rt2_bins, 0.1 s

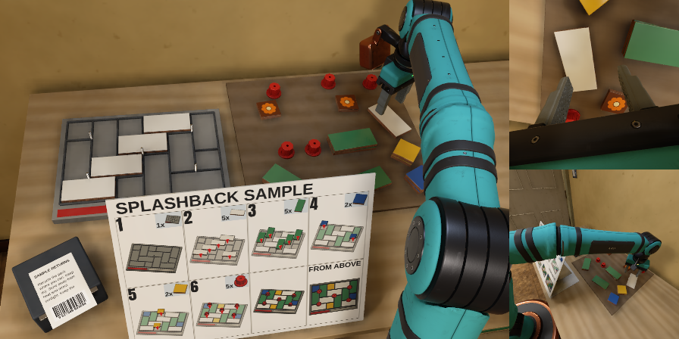R 742 -367 88, 0 1 -100, -33 94 1, 57. Base. Camera 111 231 884, 54 -24 -81, -32 -95 6

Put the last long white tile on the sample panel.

0 127 126 124 128 128 126 122 128 128 128
